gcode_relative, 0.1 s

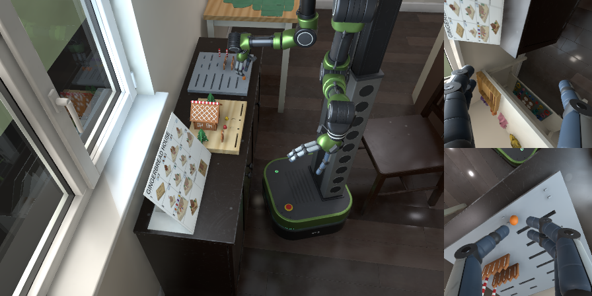R 305 -387 880, 0 1 -100, 73 68 1, 26, tips 0 -22 145, 12 21 147, -12 21 147. L 249 448 1091, 68 10 -73, -74 8 -67, 126, tips 0 75 145, 12 -74 147, -12 -74 147. Base. Camera 632 1220 2161, -7 -65 -76, -98 17 -5

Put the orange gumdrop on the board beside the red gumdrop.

T1 G91 G1 X-0.3 Y-1.1 Z-1.4 A0.0 B0.0 C0.0 S26.6
